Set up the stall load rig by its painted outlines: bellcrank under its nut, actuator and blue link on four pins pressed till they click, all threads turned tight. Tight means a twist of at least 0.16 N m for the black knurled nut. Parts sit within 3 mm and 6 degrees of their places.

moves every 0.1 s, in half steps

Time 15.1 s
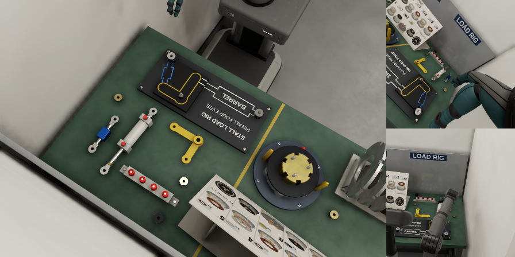C570 R503691410500600500450500413080t513490603i518589604m503590605e571660484

R498500499
B502502500
B508508499
B517517499
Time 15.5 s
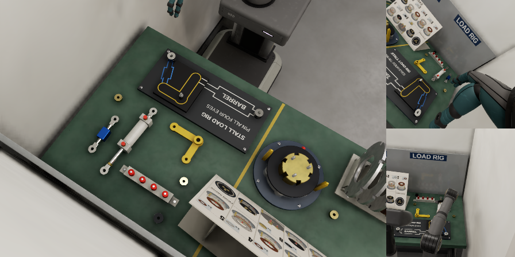C570 R503691408500600500450500413080t513490603i518589604m503590605e571660482

B526525498
B534532498
B540538497
B544543497
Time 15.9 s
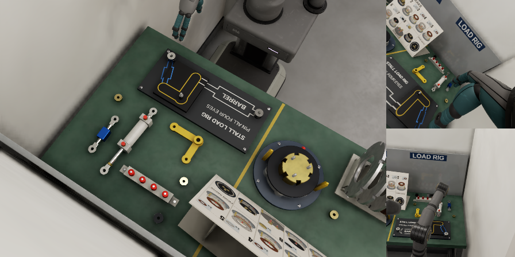C570 R507692388500600500449500414080t513490603i518589604m503590605e575660465

B547546497
B549547497
B549546497
B547544497
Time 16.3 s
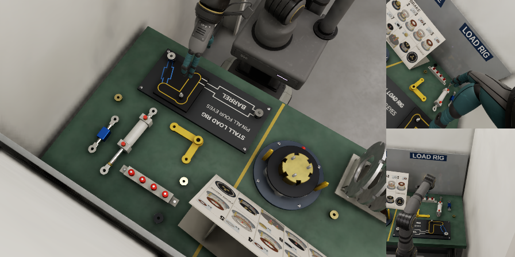C570 R513692361500600500449500414080t513490603i518589604m503590605e582660438

B543541497
B537536497
B531530498
B523523498
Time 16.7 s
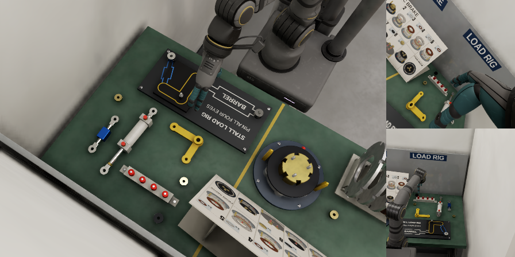C570 R517692341500600500448500415080t513490603i518589604m503590605e587660416

B515515499
hold
hold
hold
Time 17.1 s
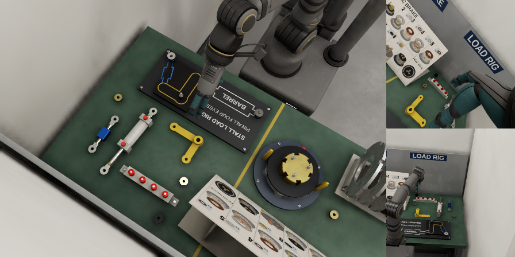C570 R518691338500600500448500415080t513490603i518589604m503590605e588660411

hold
hold
hold
hold
R486524496t500505501i500495501m500494500
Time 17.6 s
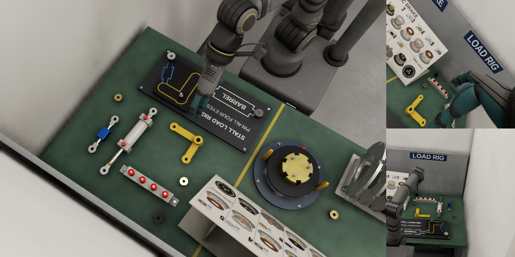C570 R518692338500600500448500415080t513490603i518589604m503589605e588660411

R473552492t500511501i500489501m500489500
R463586490t500511501i500487501m500488500
R461606489t500512500i500489500m500488500
R473620492t500511500i500489500m500488500
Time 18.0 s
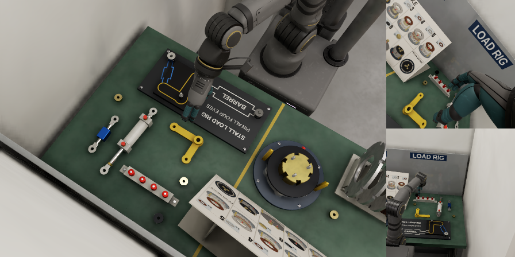C570 R513704337500600500448500415061t513502605i518575606m503576605e585660409

R485626495t500511500i500490500m500488500
R495628498t500505500i500498500m500499500
R498630499t501519497i500489498m500495498
R500630500t500502500i500496500m500496500
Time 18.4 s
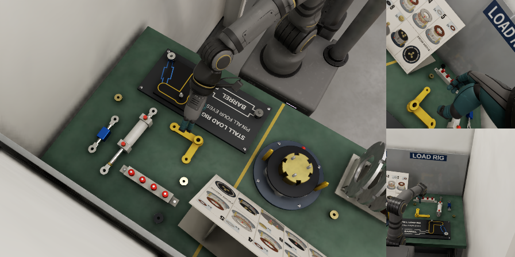C570 R511729336500600500448500415033t513519604i518563605m503566604e582660406

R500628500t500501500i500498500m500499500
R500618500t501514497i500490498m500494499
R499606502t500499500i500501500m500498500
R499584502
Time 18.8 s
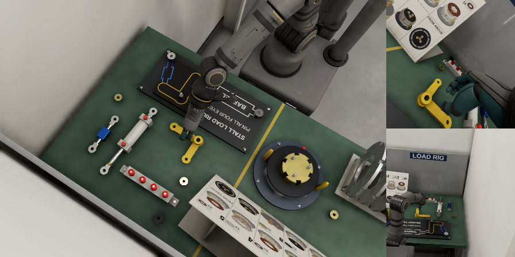C570 R511747336500600500448500415023t513524603i518557604m504562604e577662401

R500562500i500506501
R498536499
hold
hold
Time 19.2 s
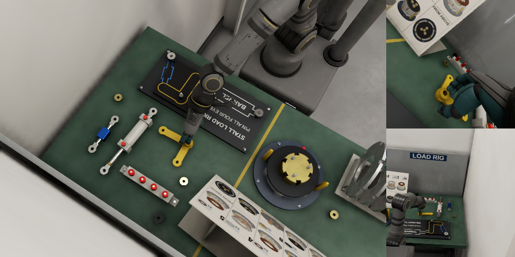C570 R511755336500600500448500415034t513516604i518563605m503563605e573663398

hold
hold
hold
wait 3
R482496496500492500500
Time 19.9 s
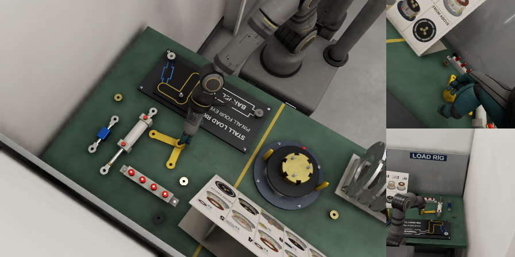C570 R511755336500600500448500415034t513516604i518563605m503563605e573663398

R463494490500484500500
R441494484500476500500
R431498482500474500500
R435502484500476500500
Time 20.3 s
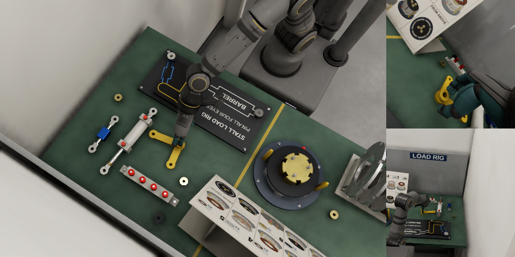C570 R503754334500600500458500409034t513516604i518563605m503563605e566666395

R449504488500482500500
R470504493500488500500
hold
hold
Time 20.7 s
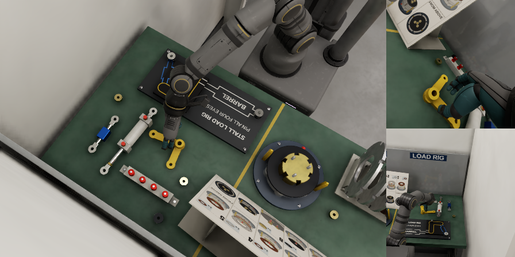C570 R496755332500600500466500406034t513516604i518563605m503563605e560669393

hold
hold
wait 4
R497516501498504499500
R495530502498506499500
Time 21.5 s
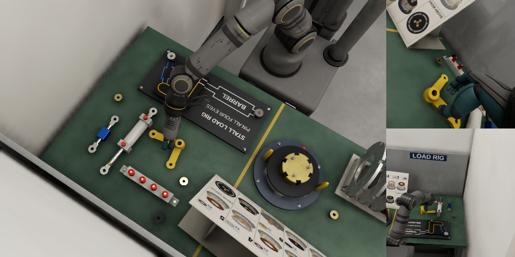C570 R496755332500600500466500406034t513516604i518563605m503563605e560669393

R495542502
R497542501500504500500
R500534500
R500524500
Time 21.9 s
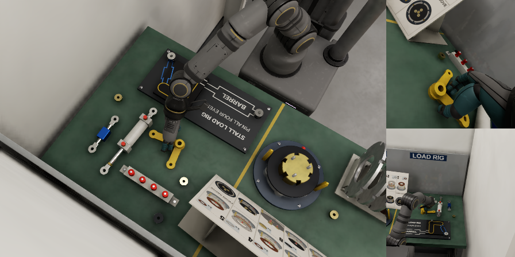C570 R496762332501600499463500407034t513516604i518563605m503563605e557671392

hold
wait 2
Rt500503500i500497500m500498500
Rt500505500i500495500m500496500
Rm500496500
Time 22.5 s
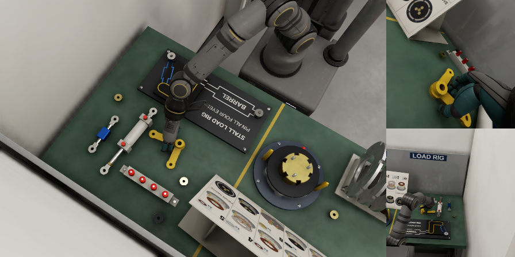C570 R496764333500600499463500407031t513517604i518561605m504561605e556671392

Rt500505500i500495500m500496500
Ri500495500m500496500
Rt500504500i500495500m500496500
Rt500504500i500494500m500496500
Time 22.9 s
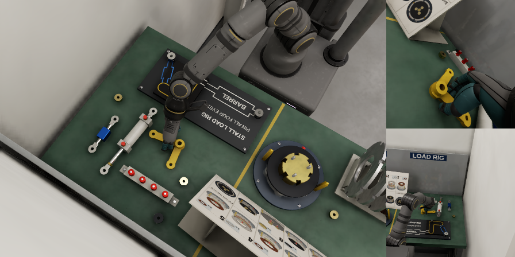C570 R496763333500600499463500407022t513521604i518556606m504556605e556671392

Rt500505500i500494500m500501500
Rt500503499i500496499m500499500
Rt501512497i499491497m500496499
Rt502521492i499486494m500493497
Rt502524491i499484494m500492497
Ri500483494m500492497
hold
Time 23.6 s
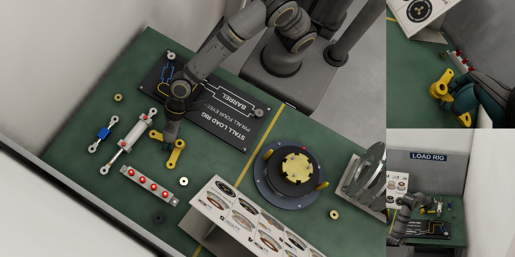C570 R496764333500600499463499407017t513524604i518554605m503554605e556671392

R500502500
Ri498484494
hold
hold
hold
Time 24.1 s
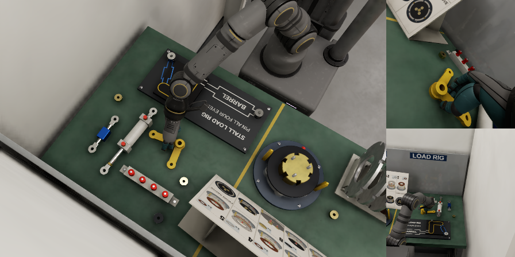C570 R496764333500600499463499407017t512524604i518553605m503554605e556671392

R498484499
R499466502
R499430506500506500500
R502406514500516500500
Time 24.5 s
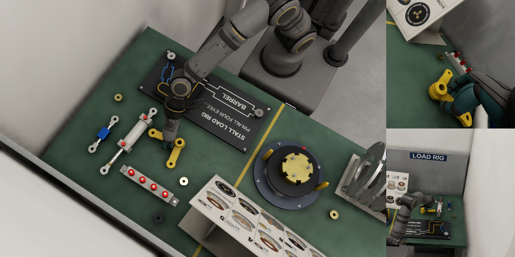C570 R496759333501600500462500407017t512524604i518554605m503555605e559670393

R505402524500528500500
R507418534500538500500
R507440538500544500500
R508458541500546500500
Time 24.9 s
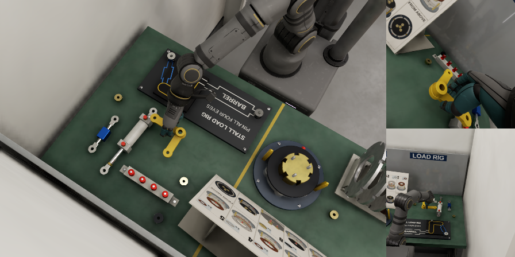C570 R497745338500600500445500417017t512524604i518554605m503555605e570664397

R508470541500546500500
R508478541502546501500
R506482540502546501500
R506486540500546500500
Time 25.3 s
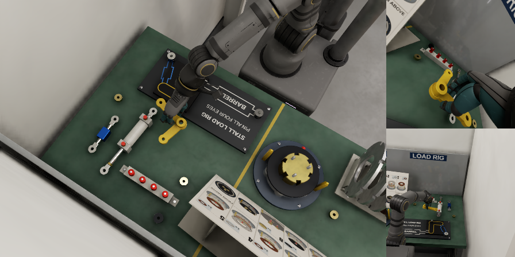C570 R498741345500600500424500435017t512524604i518554605m503555605e577662401

R506488540500546500500
R508492541500546500500
R506494540500546500500
R506496540499548502500
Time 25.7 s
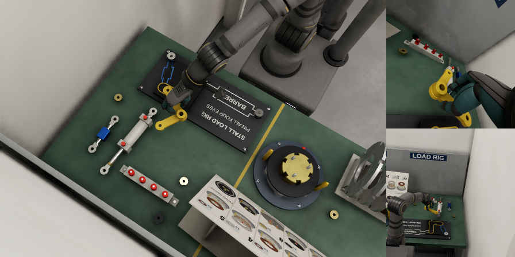C570 R499739351500600500411500454017t512524604i518554605m503555605e581660406

R506496540500548500500
R506496540500548500500
R506498540500546500500
R506500540499546502500
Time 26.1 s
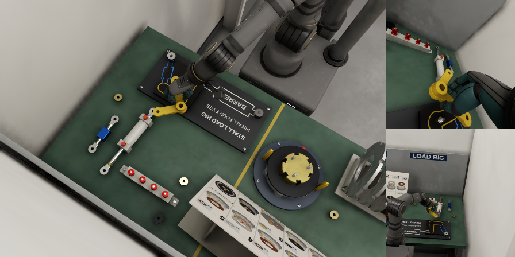C570 R501739359500600500401500484017t512524604i518554605m503555605e584660408

R506500540501546503500
R506498540502546501500
R506500540500546500500
R506504540500546500500
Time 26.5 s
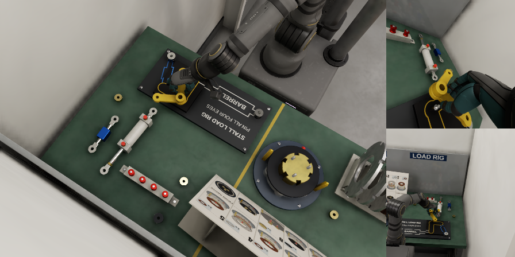C570 R502740366500600500401500512017t512524604i518554605m503555605e585660409

R506506540500546500500
R506508540500546500500
R507510538500544500500
R507514534500538500500
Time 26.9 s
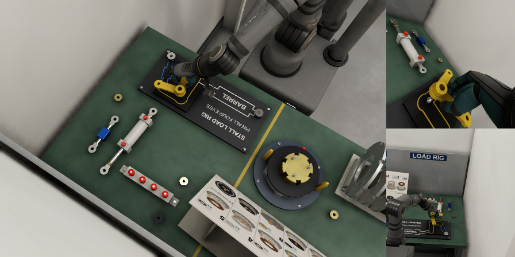C570 R503741373500600500408500538017t512524604i518554605m503555605e584660409

R506518525502530501500
R503522517502520501500
hold
R500508504500504500500
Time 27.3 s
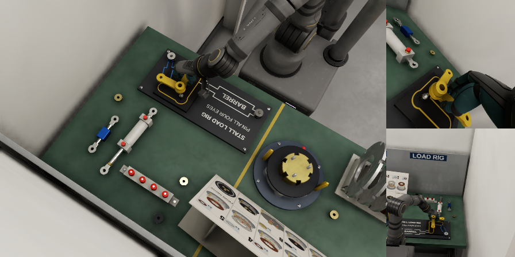C570 R504745377500600500414500551017t512524604i518554605m503555605e583660407

hold
hold
hold
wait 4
R502500490501502503500
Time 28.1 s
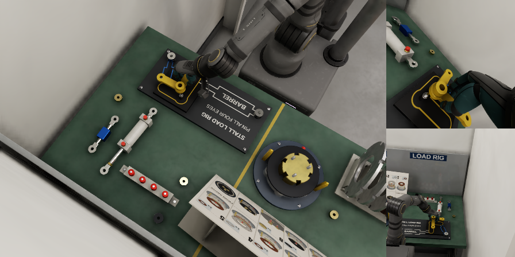C570 R504745377500600500414500551017t512524604i518554605m503555605e583660407

R506504481501504507500
R507510479500504509500
R507512485500504509500
R502508495
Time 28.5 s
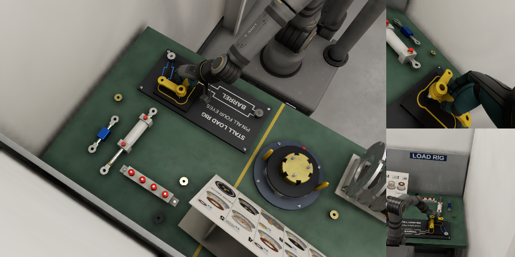C570 R505747374496600501415496553017t512524604i518554605m503555605e582660405

R501504498
hold
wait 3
R500498500
R500500500
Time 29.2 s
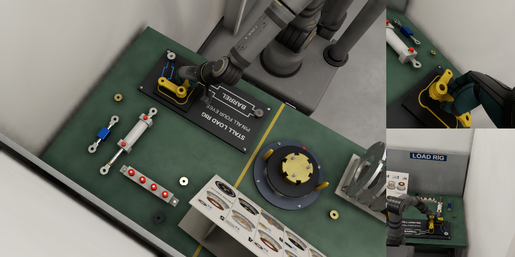C570 R505748374495600501416495554017t512524604i518554605m503555605e582660405

R500504500
R500508500
R499512502
R500512500
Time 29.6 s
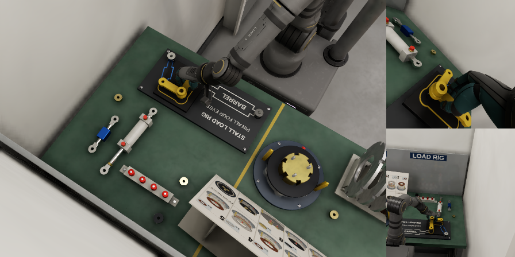C570 R505749374495600501416495554017t512524604i518554605m503555605e582660404

R500512500
R500512500
R500512500
R498512499
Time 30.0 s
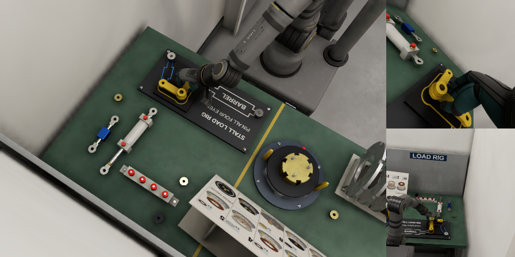C570 R506752374495600501416495554017t512524604i518554605m503555605e581661403

R498512499
R498512499
R500512500
R500512500
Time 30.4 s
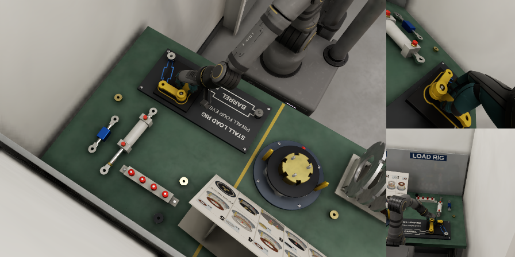C570 R505754374495600501416495554017t512524604i518554605m503555605e580661402

R500512500
R500512500
R500512500
R500510500
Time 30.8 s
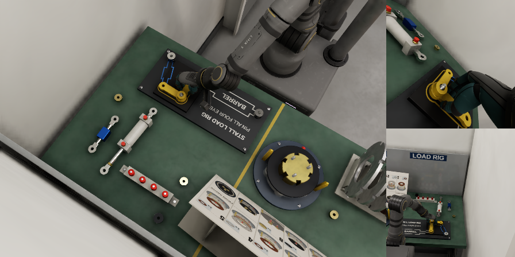C570 R506757374495600501416495554017t512524604i518554605m503555605e578661400

R498506499
hold
R498498499t504522492i499483493m501491496
hold
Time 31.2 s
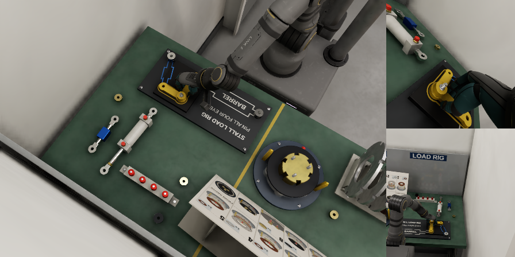C570 R506757374495600500416495554017t513524604i517554605m503554605e578662400

hold
hold
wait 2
R498500499500500500500t501513496i500490497m500495498
R498502499t500501500i500499500m500499500
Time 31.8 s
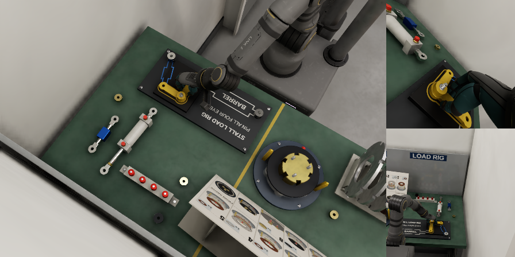C570 R505757374495600501416495554017t513524604i517554605m504554605e578662400

Rt500499500i500501500m500501500
R500500500t500499500i500501500m500501500
R500498500t500498500i500502500m500502500
R500496500t500497500i500502500m500503500
R500482500t500492500i500508500m500508500
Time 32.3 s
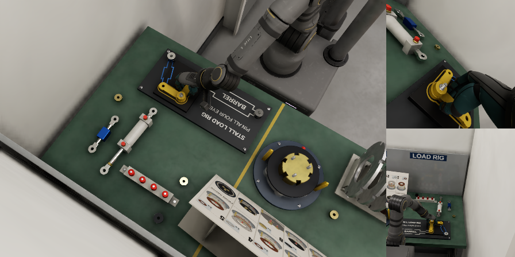C570 R506757374495600500416495554023t513521604i517557606m504557605e578661400

R498466499t500488500i500512499m500512500
R498444499t500491500m500509500
R500430500i501505500
R500428500
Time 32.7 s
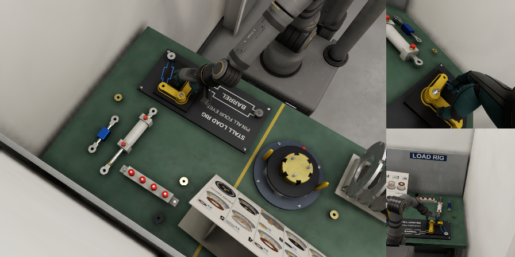C570 R505749374495600500416495554044t513511604i517568605m503568605e582660404

R500438500
R498462499
R498482499
hold
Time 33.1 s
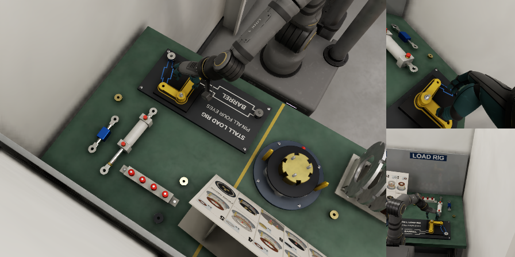C570 R506741374495600500416495554045t513510604i518568606m503569605e584660408

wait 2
Rt500499500i500501500m500499500
Rt500495501i499506501m500490496
Rt500488501i497514500m501475483
Rt500483499i496517498m501471467
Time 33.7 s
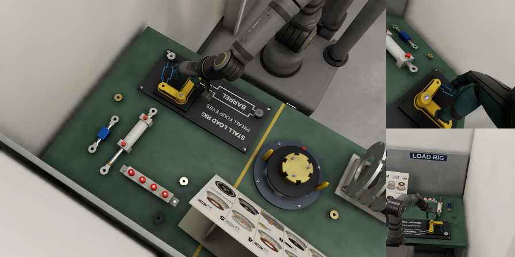C570 R506741374495600500416495554048t513505605i517576606m504556599e584660408

Rt500485498i496513497m501481464
Ri498507498m500493479
Ri499503499m501498492
Rm501500496
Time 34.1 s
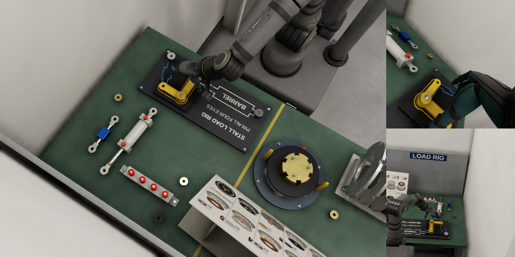C570 R506741374495600501416495554059t513490603i513588604m505537566e584660408

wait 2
Rm500500499
hold
Rt500505501i499495501
R495498487500490500500t500512502i499487502
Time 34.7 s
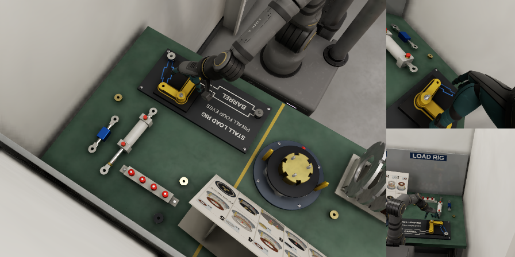C570 R506741374495600501416495554058t513491603i513588604m506537563e584660408

R492498470500478500500t500516501i500483501
R489500451500466500500t500513500i500486500
R488500440500458500500t500510500i500495500
R486500434503454499500t500504500i500496500
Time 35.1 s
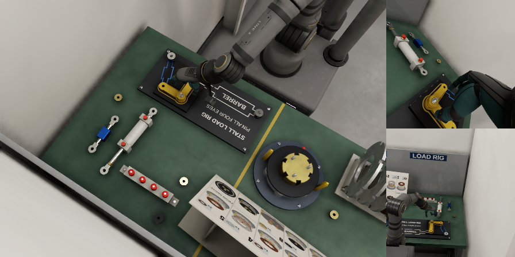C570 R504741367495600500408495539033t513507605i513571605m506537563e584660407

R485498432506454496500t500503500i500496500
R483500431511454496500t500509499i501489499m500500498
R484500429512452497500t500502500i500499500m499500500
R484500429512452499500
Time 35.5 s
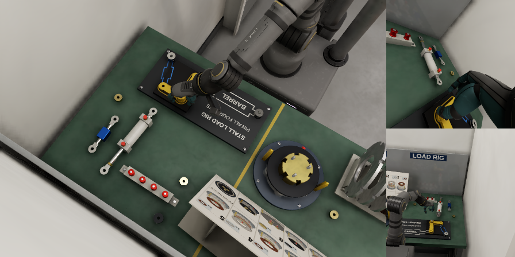C570 R502741356496600504401496512024t513514604i513563605m505537562e581661402

R486500430512452499500m500500501
R486500430512454499500
R486500430513452501500
R485500432513454501500
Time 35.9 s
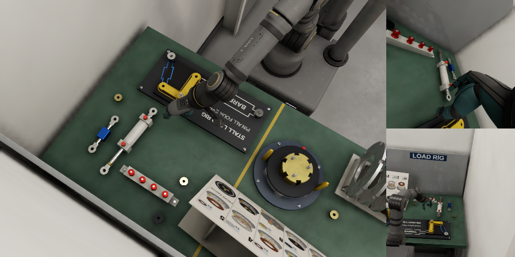C570 R499741344495599510402497483028t513511605i513567605m505537562e577662397

R487500432512452503500
R487500432512454503500
R487498432511452505500
R487498432513452506500
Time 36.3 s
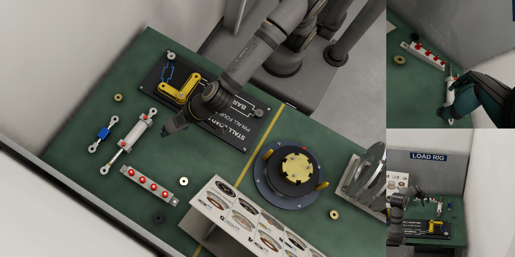C570 R497741332489598516410498456028t513511605i513567605m505537562e573665392

R487500432512452508500
R487500432512454508500
R487500431510454507500
R487500432509454509500
